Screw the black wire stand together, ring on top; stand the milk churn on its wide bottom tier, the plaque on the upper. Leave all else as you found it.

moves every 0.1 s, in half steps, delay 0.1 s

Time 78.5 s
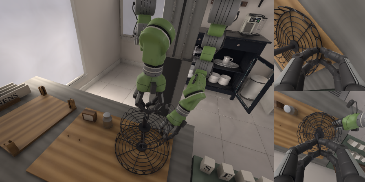C536 R515588344500600500599500484000t518488644i518504642m482508643r482496642e514542420 L544646357462591482582542539000t519508645i518494646m482493646r482508646e604590437

R501500504500616500500e499498494
R501500504502618500500e499498496
R503500503500618498500e499500496
R503500503500618498500i500487492m500488495r500511494e500500498
R505500503500616498500e499500496
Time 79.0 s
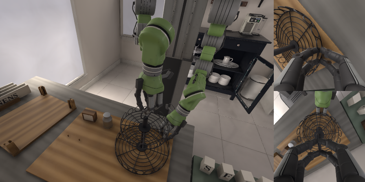C536 R515588344500600500533500405000t518489644i518504642m482508643r482496642e514542420 L544646357462591482582542539000t519508645i518494646m482494646r482508646e604590437

R505502503500616498500e499500496
R503502503500618498500e499502496 Li501524485m501525484r501480490
R503502503502618498500e499500496 Li501524485m501524484r501480490
R505500503500618498500e499500496 Li501524485m501524484r501480490
R505500503500618498500e500502498 Li501524485m501524485r501480490
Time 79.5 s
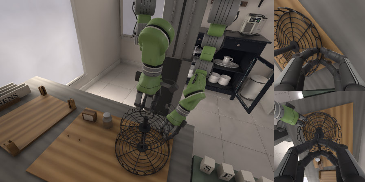C536 R515588344500600500432500427000t518489644i518504641m482508644r482496641e514542420 L544646357462591482582542539000t519508645i518494646m482494646r482508646e604590437

R505500503500616498500i500486492m500488496r500511494e499502496 Li501524485m501524485r501480490
R503500503500616500500 Li501524485m501524485r501480490
R503500503500618500500e500494502 Li501524485m501524485r501480490
R502500502498610500500e500502500 Li501524485m501524485r501480490e500496500
R500500502498570500500 Li501524485m501524485r501480490
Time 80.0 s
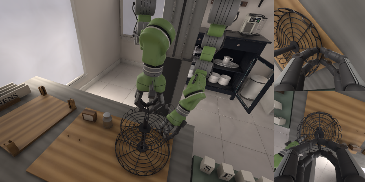C536 R515588344500600500403500524000t518489644i518504641m482508644r482496641e514541420 L544646357462591482582542539000t519508645i518494646m482494646r482508646e604590437

Li501524485m501524485r501480490
R500502502500504498500i500485491 Li501524485m501524485r501480490
Lt499488494i501524485m501524485r501480490
Li501524485m501524485r501480490
R500498502t500508497i500489494m500491497r500509496 Li501524485m501524485r501480490
R500482500t500503499i500496498m500497499r500503499 Li501524485m501524485r501480491
